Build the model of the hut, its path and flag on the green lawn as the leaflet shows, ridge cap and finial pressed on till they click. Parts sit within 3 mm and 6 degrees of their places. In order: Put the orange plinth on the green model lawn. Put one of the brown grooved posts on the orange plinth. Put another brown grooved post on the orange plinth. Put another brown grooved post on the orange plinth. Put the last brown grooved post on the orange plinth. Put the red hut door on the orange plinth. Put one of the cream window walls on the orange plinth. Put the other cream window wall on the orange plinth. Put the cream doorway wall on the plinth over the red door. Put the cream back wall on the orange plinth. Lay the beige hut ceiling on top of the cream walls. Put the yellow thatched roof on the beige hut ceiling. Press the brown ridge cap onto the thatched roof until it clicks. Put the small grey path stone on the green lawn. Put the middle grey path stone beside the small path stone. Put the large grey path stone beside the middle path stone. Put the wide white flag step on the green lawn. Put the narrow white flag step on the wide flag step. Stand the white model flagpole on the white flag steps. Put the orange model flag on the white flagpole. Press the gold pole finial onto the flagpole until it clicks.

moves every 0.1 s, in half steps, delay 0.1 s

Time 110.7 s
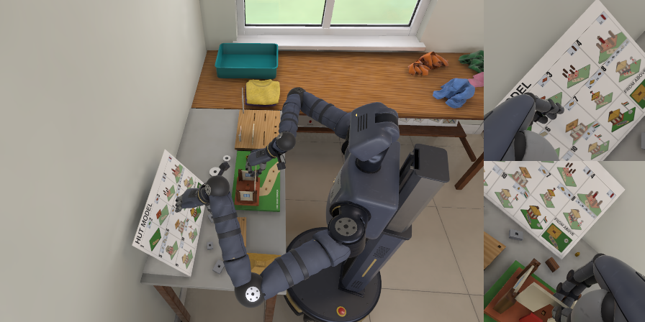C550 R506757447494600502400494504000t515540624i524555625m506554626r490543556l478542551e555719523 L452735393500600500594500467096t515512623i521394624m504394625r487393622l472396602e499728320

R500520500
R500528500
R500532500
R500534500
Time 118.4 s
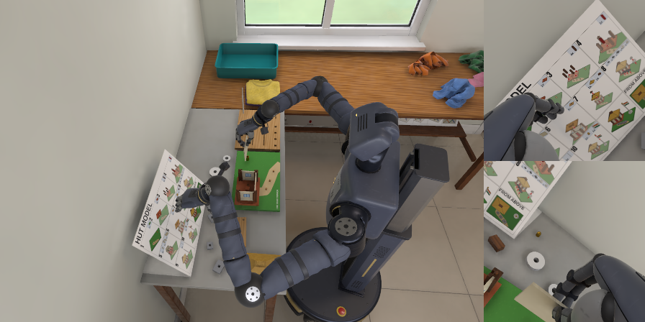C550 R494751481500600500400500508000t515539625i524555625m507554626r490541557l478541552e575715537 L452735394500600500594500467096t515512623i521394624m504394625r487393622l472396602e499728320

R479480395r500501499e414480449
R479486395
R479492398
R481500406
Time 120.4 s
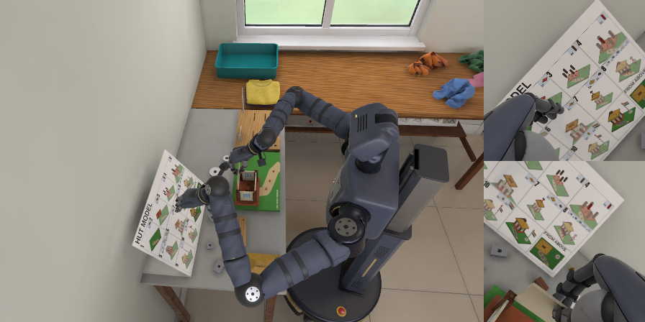C550 R488754449494600501400494502000t515539625i524555625m507554626r490542556l478542551e551715520 L452735394500600500594500467096t515512623i521394624m504394625r487393622l472396602e499728320

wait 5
R500502500
R500504500
R500508500
R501508501
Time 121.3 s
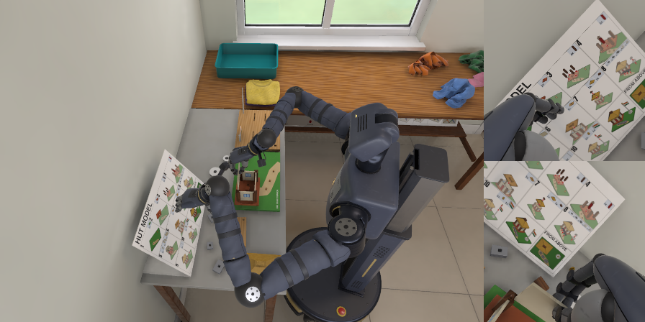C550 R487755449494600501400494502000t515539625i524555625m507554626r490542556l478542551e551716520 L452735393500600500594500467096t515512623i521394624m504394625r487393622l472396602e499728320

R503508500
hold
R500502500
hold
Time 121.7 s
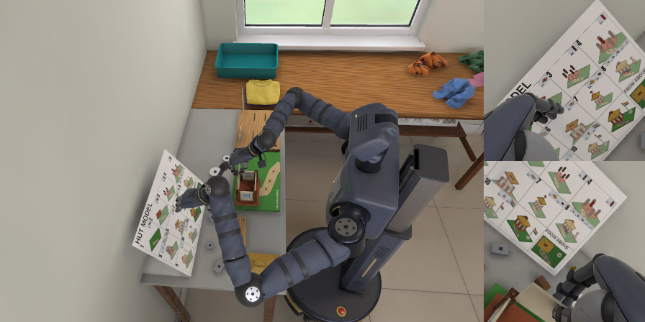C550 R488756449494600501400494502000t515539625i524555625m507554626r490542556l478542551e552716520 L452735394500600500594500467096t515512623i521394624m504394625r487393622l472396602e499728320

Ri499497499m499494497r499501500
R500502500
R500510500
R500518500e500502500
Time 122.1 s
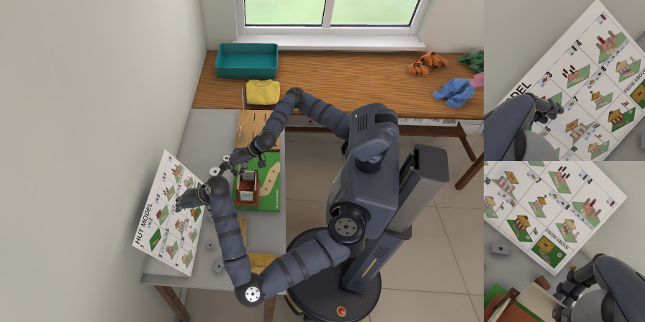C550 R488757449494600501400494502000t515540625i523555625m506554626r489543556l478542551e552717520 L452735393500600500594500467096t515512623i521394624m504394625r487393622l472396602e499728320

R500528500
R500532500
R500534500
R500534500
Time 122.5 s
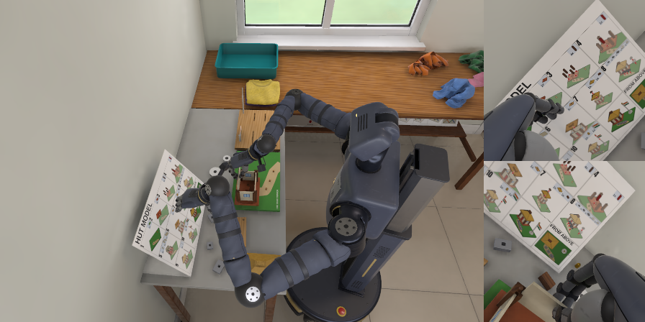C550 R487763449494600501400494502000t515540625i523555625m506554626r489543556l478542551e552719520 L452735394500600500594500467096t515512623i521394624m504394625r487393622l472396602e499728320

R500534500
R500532500
R501528501
R501520501
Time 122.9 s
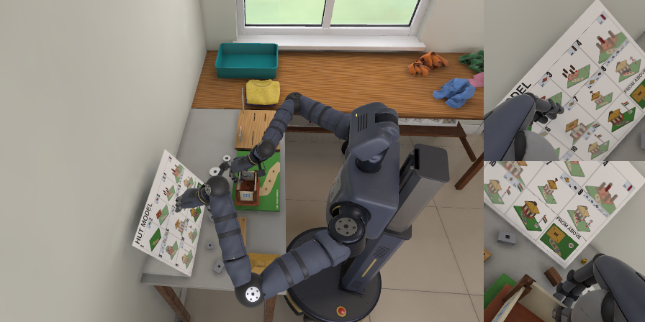C550 R487771449494600501400494502000t515540625i523555625m506554626r489543556l478542551e552724520 L452735393500600500594500467096t515512623i521394624m504394625r487393622l472396602e499728320

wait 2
Rt500507498i500497499m500496498
Rt500502499i500499499m500499499
Rt500499500i500501500m500501500
Rt500498500i500502500m500502500
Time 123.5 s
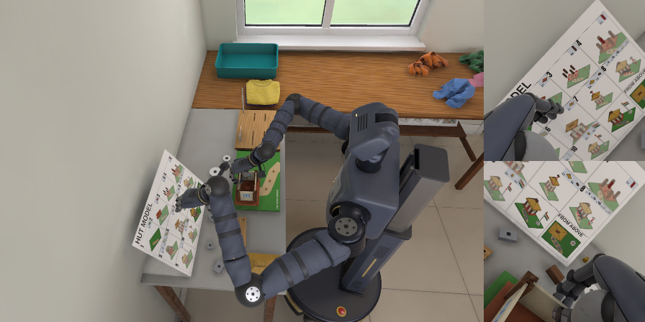C550 R488772449494600501400494503001t515539625i524555625m507554626r489543556l478542551e552725520 L452735394500600500594500467096t515512623i521394624m504394625r487393622l472396602e499728320

Rt500497500i500504500m500503500
Rt500496500i500505500m500504500
Rt500495500m500506500r500499502l500499501
Rm500504500r500498506l501498505
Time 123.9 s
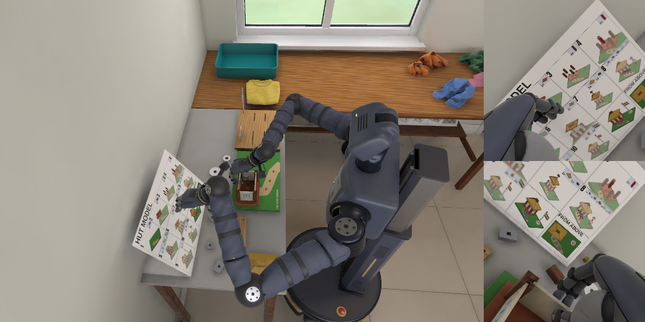C550 R488772449494600501400494503009t515535625i524560625m507558626r489543556l478542551e552725520 L452735393500600500594500467096t515512623i521394624m504394625r487393622l472396602e499728320

Rt500498500r500499505l500499504
R500500500l500499502
R500498500r500500502l500500502
R500482500
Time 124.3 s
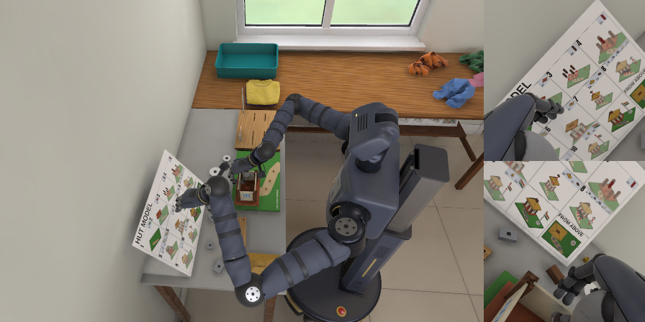C550 R488772449494600501400494502014t515532625i524561625m507561626r490541562l478540555e552725520 L452735393500600500594500467096t515512623i521394624m504394625r487393622l472396602e499728320

R499466496t500497500i500503500m500503500r500500502e494472497
R499462476501500499500t500488500i500512500m500512500r500500502l501500502e480470483
R496468450i500511500
R492482421500500497500r500500502
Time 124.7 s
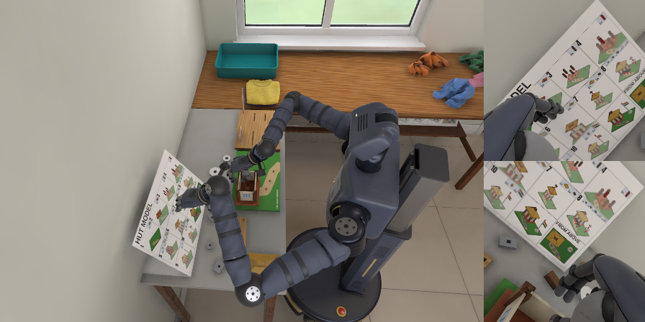C550 R487766445495600501400495502028t514526625i524568625m507568626r490541564l478540558e550721519 L452735394500600500594500467096t515512623i521394624m504394625r487393622l472396602e499728320

R488500402499500496500r500499501l500500501
R489518397e444510414
R490532398499500499500r500499501e452512413
R490542401499500499500
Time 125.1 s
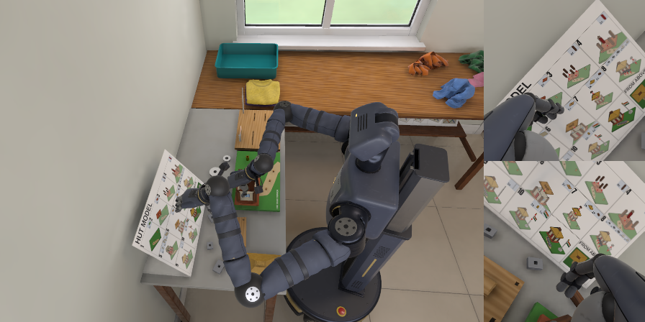C550 R485767424497600501400497502037t514521625i524573625m507573626r490540565l478540559e538721503 L452735393500600500594500467096t515512623i521394624m504394625r487393622l472396602e499728320

R490548407499498499500
R490556415499498499500
R491560428499500499500
R495550452499500499500
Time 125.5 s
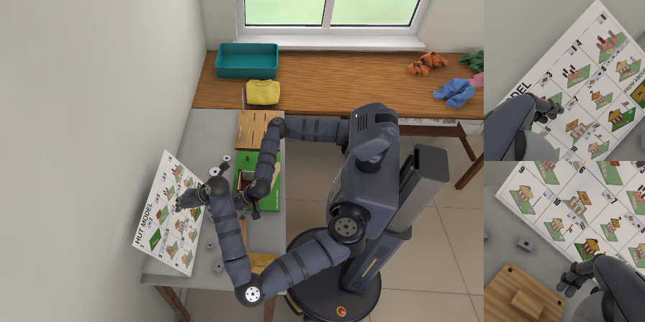C550 R483779404499600500400499502038t514520625i524573625m507573626r490540566l478540559e531727484 L452735393500600500594500467096t515512623i521394624m504394625r487393622l472396602e499728320

R497538477e503542477
R500520494e506534494
hold
R500500500500500500500
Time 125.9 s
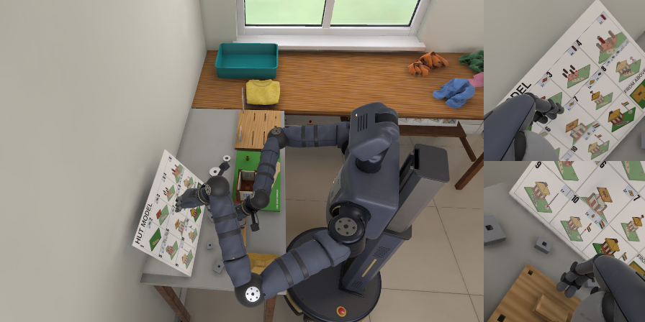C550 R482785399500600500400500502038t514520625i524573625m507573626r490540566l478540559e531735477 L452735394500600500594500467096t515512623i521394624m504394625r487393622l472396602e499728320

R500500500
R500502500
R500506503
R501512501
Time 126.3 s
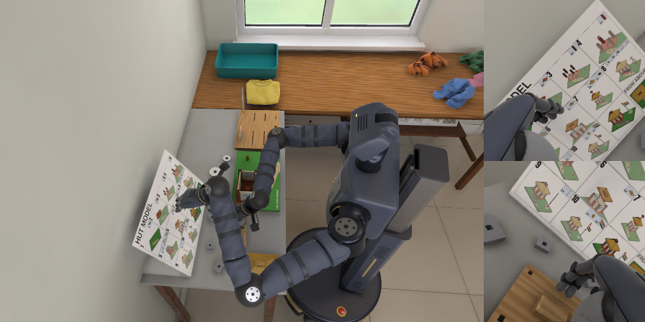C550 R482786399500600500400500502038t514520625i524573625m507573626r490540566l478540559e531735477 L452735393500600500594500467096t515512623i521394624m504394625r487393622l472396602e499728320

R501516501
R500518500
R500516500
R500512500
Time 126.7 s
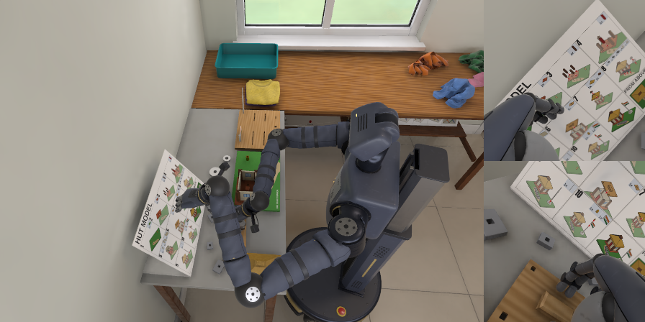C550 R482789399500600500400500502038t514520625i524573625m507573626r490540566l478540559e531737477 L452735393500600500594500467096t515512623i521394624m504394625r487393622l472396602e499728320

hold
hold
Rt501506500i500496500m500495500
Ri500495500m500494500
Rt500506500i500495500m500494500
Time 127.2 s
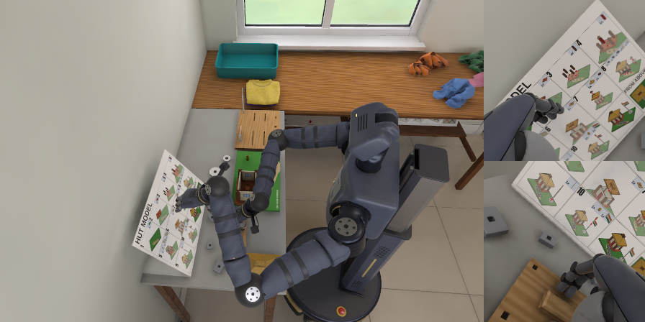C550 R482790399500600500400500502036t515521625i524572625m507572626r490540566l478540559e531738477 L452735393500600500594500467096t515512623i521394624m504394625r487393622l472396602e499728320

Rt500505500i500495500m500494500
Rt500505500i500495500m500494500
Rt500505499i500495500m500494499
Rt500500499i500495500m500499499
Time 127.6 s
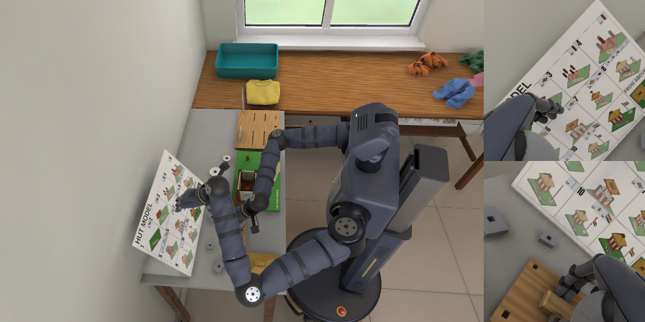C550 R482790399500600500400500502022t515528625i524565625m507564626r490540566l478540559e531738477 L452735393500600500594500467096t515512623i521394624m504394625r487393622l472396602e499728320

Rt500506498i500498499m499496498
Rt501512497i499497499m499494498r500501498l501500498
Rt502518495i499496498m499492497r500500497
Ri499494498l501500497
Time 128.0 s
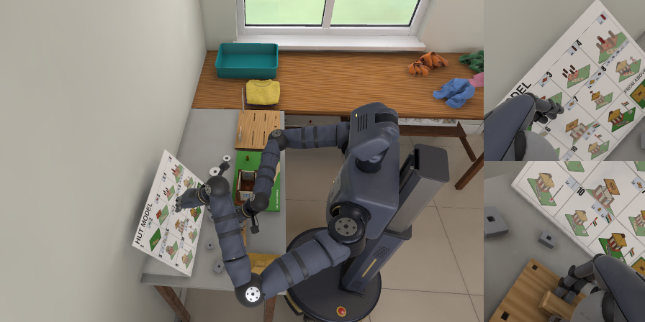C550 R482790399500600500400500502021t515528624i524564625m506563625r490540566l478540559e531738477 L452735393500600500594500467096t515512623i521394624m504394625r487393622l472396602e499728320

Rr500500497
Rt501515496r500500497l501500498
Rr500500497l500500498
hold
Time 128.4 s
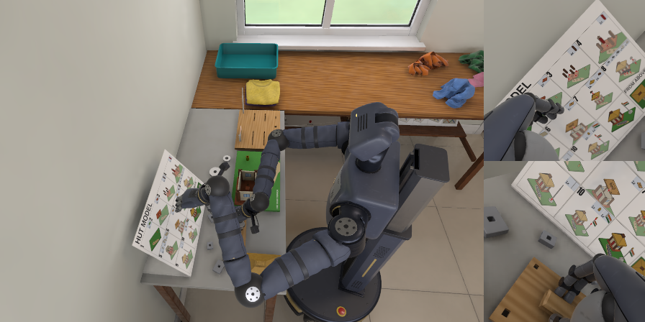C550 R482790399500600500400500502019t515529624i524564625m506563626r490540562l479540555e531738477 L452735393500600500594500467096t515512623i521394624m504394625r487393622l472396602e499728320

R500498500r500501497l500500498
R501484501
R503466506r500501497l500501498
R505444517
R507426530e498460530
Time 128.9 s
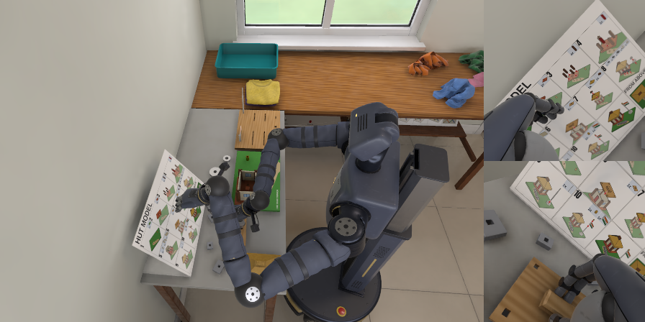C550 R482787400500600500400500502019t515529624i524564625m506563626r490541558l479540553e531736478 L452735393500600500594500467096t515512623i521394624m504394625r487393622l472396602e499728320

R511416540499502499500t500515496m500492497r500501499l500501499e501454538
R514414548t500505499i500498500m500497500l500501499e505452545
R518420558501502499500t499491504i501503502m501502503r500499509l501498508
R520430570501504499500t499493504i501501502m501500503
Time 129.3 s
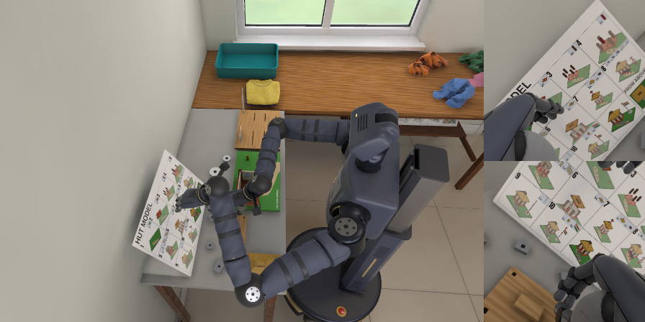C550 R484769408500600499400500503000t516544620i523558623m506555623r490542557l478541551e531727486 L452735393500600500594500467096t515512623i521394624m504394625r487393622l472396602e499728320

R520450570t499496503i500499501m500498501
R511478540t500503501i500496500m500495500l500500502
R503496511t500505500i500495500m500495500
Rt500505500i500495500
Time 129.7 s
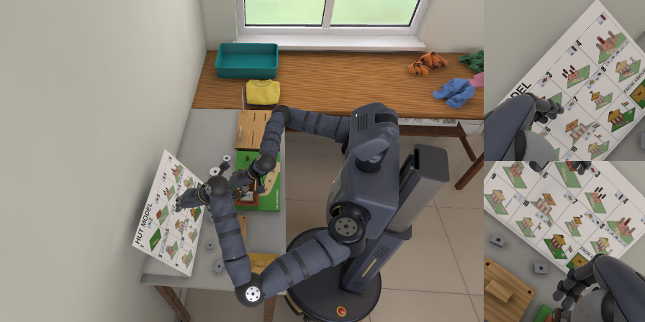C550 R488758421500600500400500504003t515538625i524558625m506554625r490540566l479539560e535722497 L452735394500600500594500467096t515512623i521394624m504394625r487393622l472396602e499728320

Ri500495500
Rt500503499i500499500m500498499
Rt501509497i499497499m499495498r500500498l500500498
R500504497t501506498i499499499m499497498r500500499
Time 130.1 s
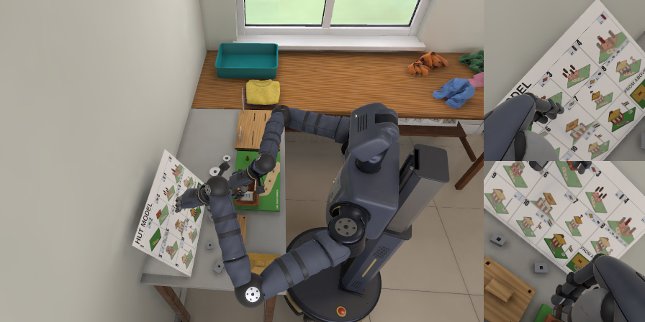C550 R488759421501600500400501504000t515542625i524553626m507551626r490540566l479539560e535722497 L452735394500600500594500467096t515512623i521394624m504394625r487393622l472396602e499728320

R497510489t500495500i501508500m500507500l500500499
R495520483t500482500i501516500m500517500r500500501l500500501
R493528476t500478500i501518500m500517500
R492536472i500513500m500515500r500500501
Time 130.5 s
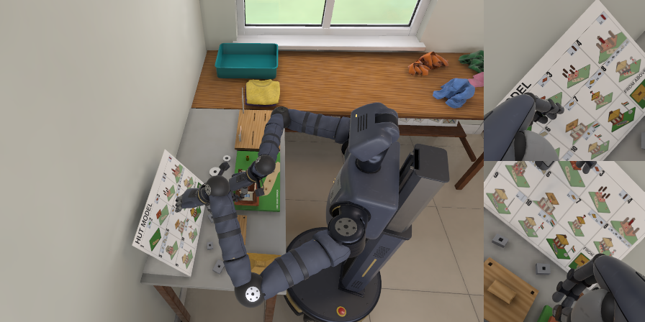C550 R488761419501600500400501504006t515538624i524560625m506558625r490540565l478539558e535723495 L452735393500600500594500467096t515512623i521394624m504394625r487393622l472396602e499728320

R489542466
R489546463500502500500
R488544462
R489546463
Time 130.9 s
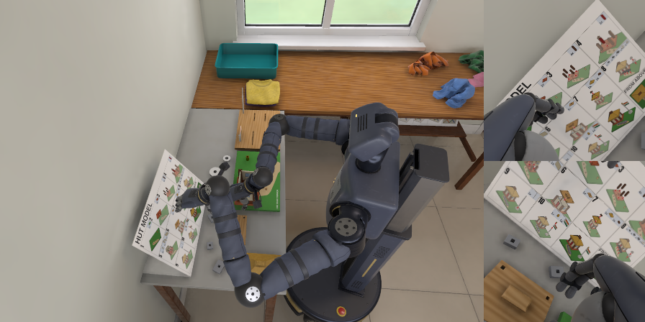C550 R485770412501600500400501505037t515521624i524572625m506573625r490540566l478539559e532728488 L452735394500600500594500467096t515512623i521394624m504394625r487393622l472396602e499728320

R490546467500500503500
R492544474e496516473
R495536480499502501500
R499528487
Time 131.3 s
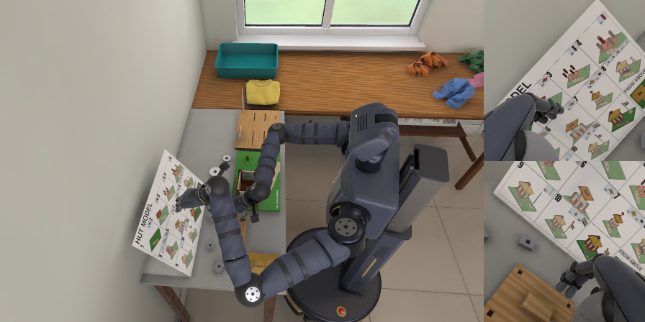C550 R483780404500600501400500505037t515521624i524573625m506573625r490540566l478539559e531733481 L452735393500600500594500467096t515512623i521394624m504394625r487393622l472396602e499728320

R499520496
R500512500
hold
hold
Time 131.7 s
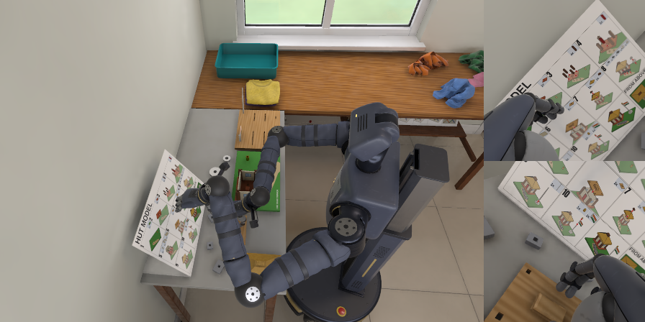C550 R482785403500600500400500506037t515520624i524573625m506573625r490540566l478539559e531735479 L452735394500600500594500467096t515512623i521394624m504394625r487393622l472396602e499728320

R500500500
hold
R500504500
R499512499
R497518497
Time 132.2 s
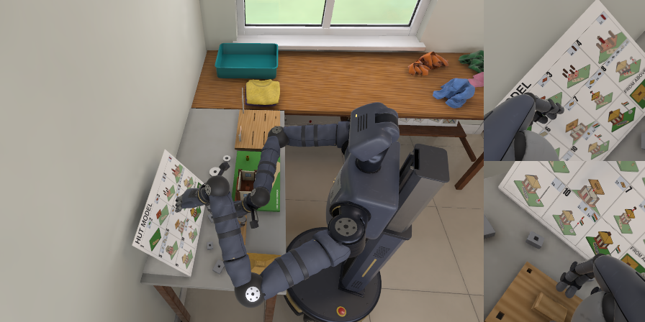C550 R482786403500600500400500506037t515520624i524573625m506573625r490540566l478539559e531736479 L452735393500600500594500467096t515512623i521394624m504394625r487393622l472396602e499728320

R499520499
R501518499
R501514499
R500508500
